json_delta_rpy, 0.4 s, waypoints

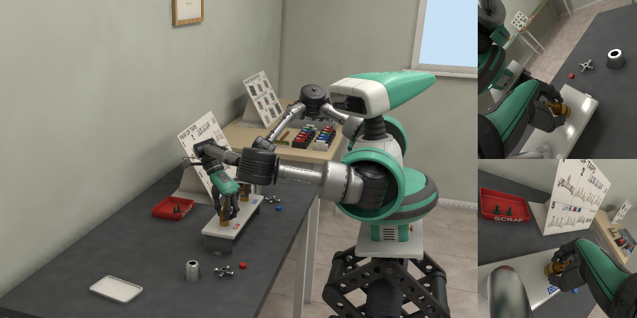R 489 -102 107, 0 0 -100, 68 -74 0, 25, tips 16 27 124, 24 66 126, 5 67 126, -10 43 56, -22 42 51. L 492 107 108, -1 0 -100, 89 -46 -1, 25, tips 14 -28 124, 25 -67 126, 5 -68 126, -10 -43 56, -22 -41 51. Base. Camera -2 1510 812, 29 -90 -33, -95 -31 2

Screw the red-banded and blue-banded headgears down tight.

{"right": {"position": {"x": 0.2, "y": -0.5, "z": 0.0}, "rotation": {"roll": 0.2, "pitch": 0.4, "yaw": 35.1}, "grip": 0.37, "thumb": {"thumb_x": -0.4, "thumb_y": -4.4, "thumb_z": -0.1}, "index": {"index_x": -0.5, "index_y": 6.5, "index_z": -0.9}, "middle": {"middle_x": 0.5, "middle_y": 5.3, "middle_z": -0.6}, "ring": {"ring_x": 0.0, "ring_y": -1.5, "ring_z": 3.0}, "little": {"little_x": 0.0, "little_y": -1.0, "little_z": 2.5}}, "left": {"position": {"x": -0.1, "y": 0.7, "z": -0.4}, "rotation": {"roll": 0.3, "pitch": -0.2, "yaw": 35.2}, "grip": 0.36, "thumb": {"thumb_x": 0.7, "thumb_y": 5.2, "thumb_z": -0.3}, "index": {"index_x": 0.2, "index_y": -4.3, "index_z": -0.1}, "middle": {"middle_x": 0.1, "middle_y": -5.2, "middle_z": -1.2}, "ring": {"ring_x": 0.0, "ring_y": 2.5, "ring_z": 3.0}, "little": {"little_x": 0.0, "little_y": 1.0, "little_z": 2.0}}}
